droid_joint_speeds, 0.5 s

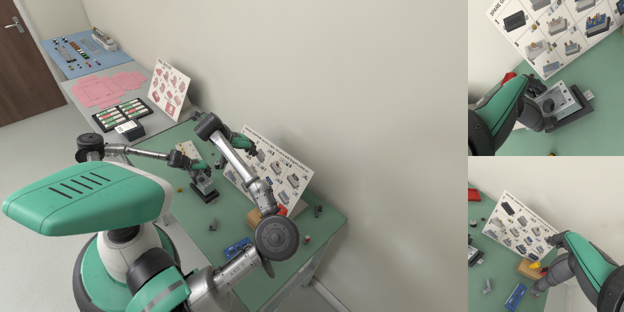R joints 122 19 -79 98 -97 99 -102, 430 39 414, 0 0 -100, 100 0 0, 96, tips 15 -12 123, 21 106 124, 4 106 125, -13 107 122, -28 104 102. L joints 49 86 -61 131 46 -57 59, 425 285 91, 0 0 -100, -100 -1 0, 50, tips 15 -13 125, 22 -77 125, 4 -78 126, -12 -78 121, -28 -78 109. Torso joints 301. Base. Camera 28 -443 1036, 45 55 -70, 77 -64 -1

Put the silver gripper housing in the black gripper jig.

[0.00, 0.00, 0.00, 0.00, 0.00, 0.00, 0.00, 0.00, 0.000, 0.000, 0.000, 0.000, 0.000, 0.000, 0.000, 0.000, 0.000, 0.000, 0.000, 0.000, 0.000, 0.000, 0.000, -0.01, -0.03, -0.01, -0.01, -0.03, 0.00, 0.01, 0.63, 0.000, 0.000, 0.000, 0.000, 0.000, 0.000, 0.000, 0.000, 0.000, 0.000, 0.000, 0.000, 0.000, 0.000, 0.000, 0.000, 0.000, 0.000, 0.000]
